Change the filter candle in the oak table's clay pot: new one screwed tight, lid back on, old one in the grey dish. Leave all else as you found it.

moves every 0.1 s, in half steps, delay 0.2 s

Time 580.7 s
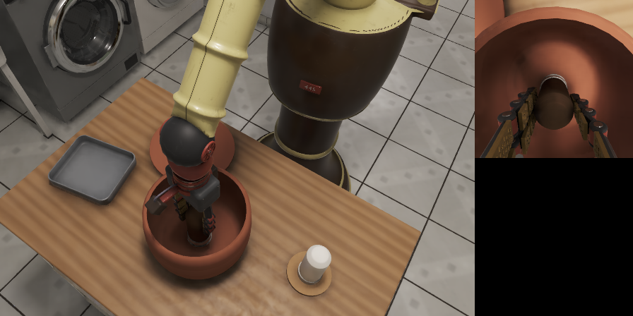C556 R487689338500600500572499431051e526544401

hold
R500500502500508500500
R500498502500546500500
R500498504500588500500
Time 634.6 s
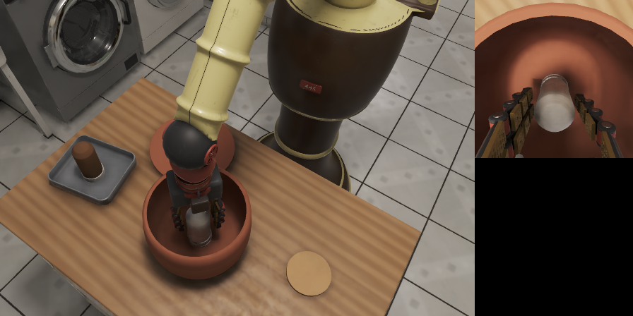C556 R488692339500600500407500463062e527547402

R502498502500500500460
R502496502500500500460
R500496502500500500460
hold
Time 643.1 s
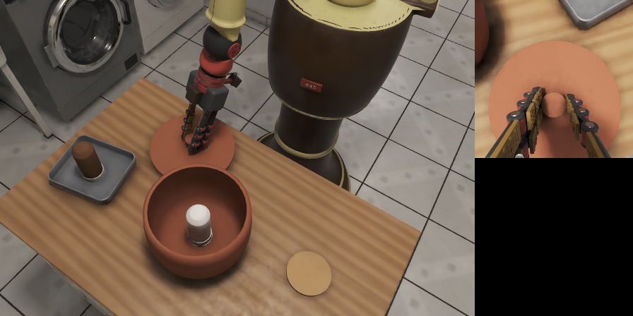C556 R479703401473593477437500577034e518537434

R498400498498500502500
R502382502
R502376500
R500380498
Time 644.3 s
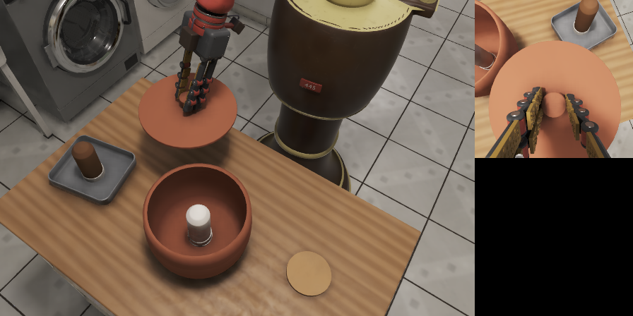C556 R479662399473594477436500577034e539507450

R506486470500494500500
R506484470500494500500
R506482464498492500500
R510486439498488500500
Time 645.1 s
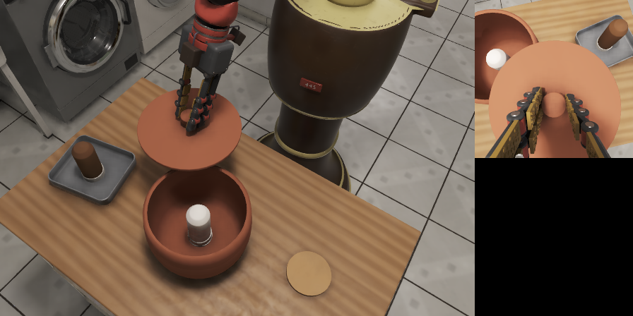C556 R482658383475593474428500569034e540508442

R519490393498486502500
R517492397498486502500
R516496403498486500500
R511508427498490500500
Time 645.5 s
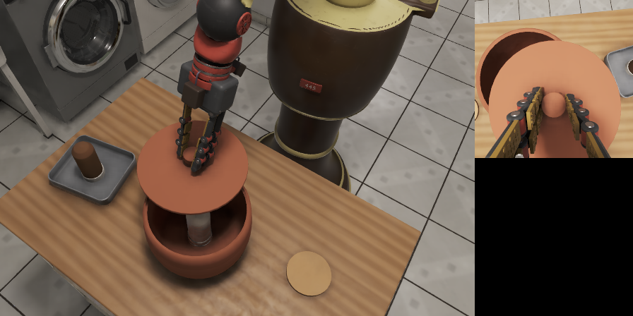C556 R485658356479594472419500559034e540513431

R507516455496494500500
R503512484
hold
hold
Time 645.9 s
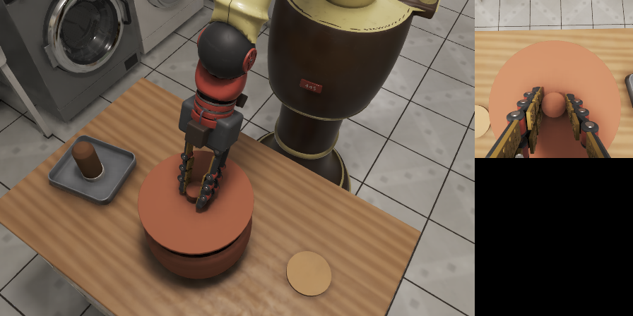C556 R488660340481594470415500553034e539518421

hold
R500504504
R500514504
R500516504
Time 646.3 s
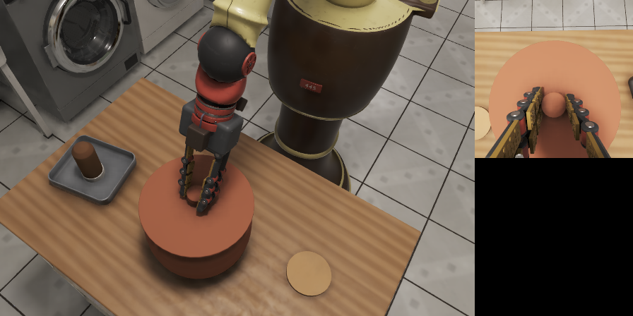C556 R488662339481593469415501552034e538519421

R500510504
R502510504
R502510504
hold
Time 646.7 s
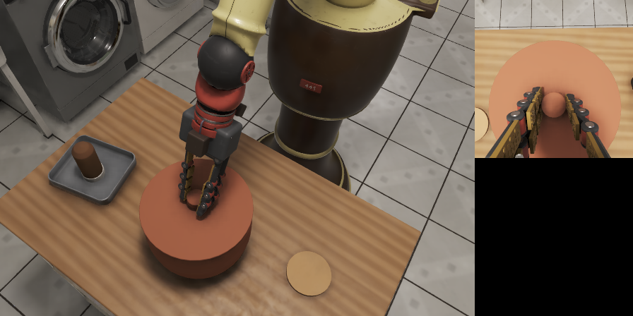C556 R488666339481593469415500553034e537521419

R500498504
hold
hold
R500502504500500500526
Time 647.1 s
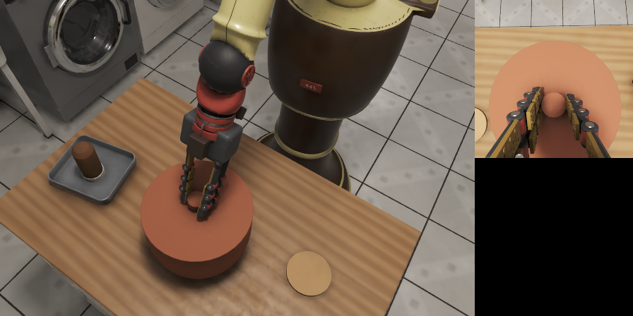C556 R488668339481593469415500553034e537522418

hold
hold
hold
hold
hold
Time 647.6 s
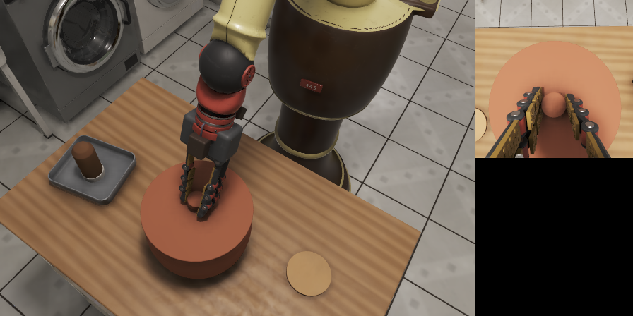C556 R488668339481593469415500553035e537522418

hold
hold
hold
hold
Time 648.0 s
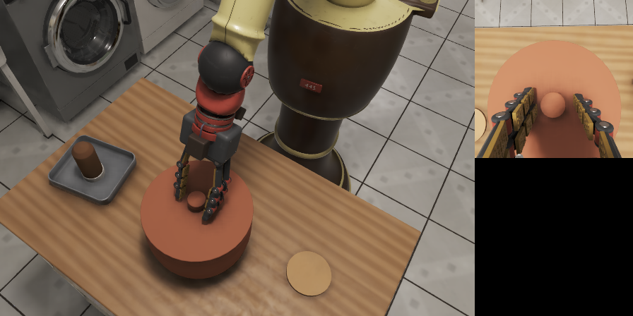C556 R488668339481593469415500553059e537523418

R504484506500500500540
R507462512500500500540
R511434519500500500540
R516418527500500500540
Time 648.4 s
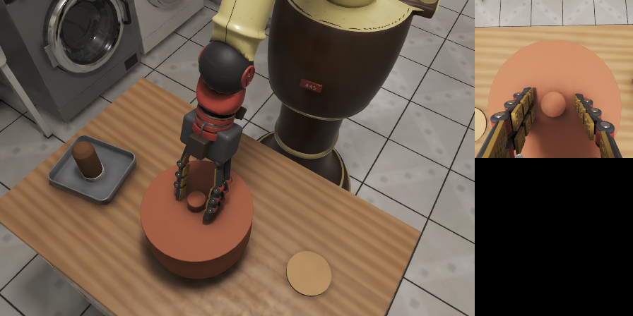C556 R488668340481593469415500553060e537522418

R516410527500500500540
R516412525500500500540
R513424521502500500540
R509442517502500500540
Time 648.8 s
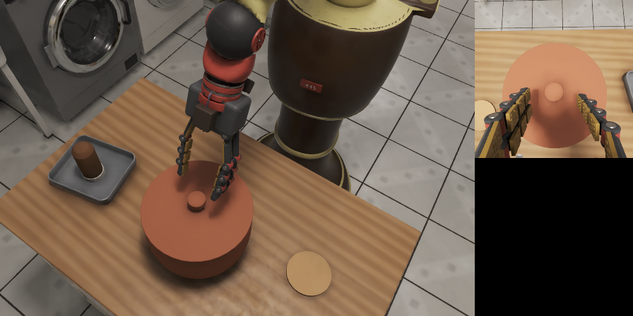C556 R491652344481593469415500552073e543512428

R505464510502500500540
R500484504500500498533
R500494502
R500496504500500500500
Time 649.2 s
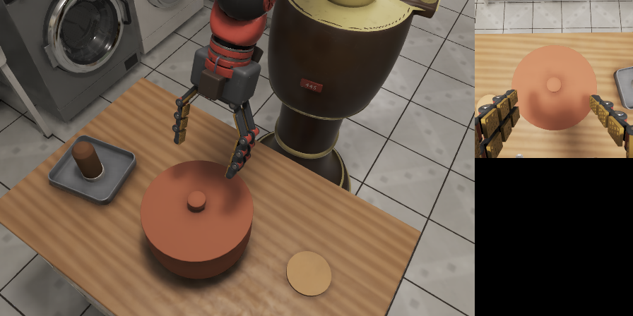C556 R493641348481593469415500552103e548506435

R500496504
hold
hold
hold
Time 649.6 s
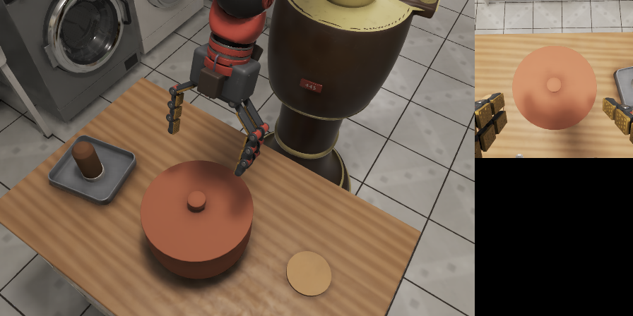C556 R493640348481593469415500552132e548506436

hold
hold
hold
hold
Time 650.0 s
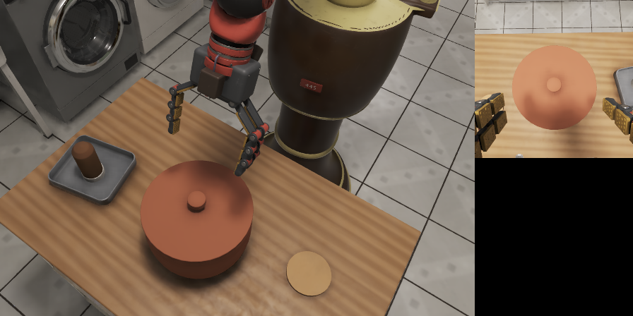C556 R493640348481593469415500552132e548506436

hold
hold
hold
hold
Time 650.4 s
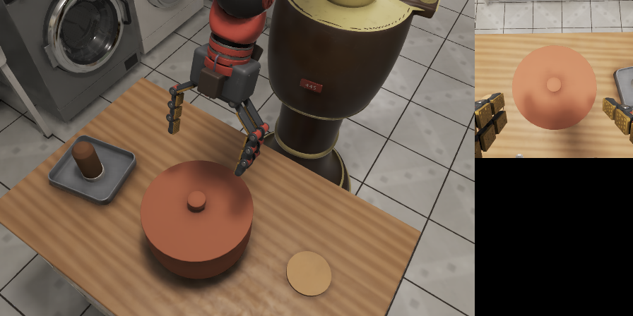C556 R493640348481593469415500552132e548506436

done
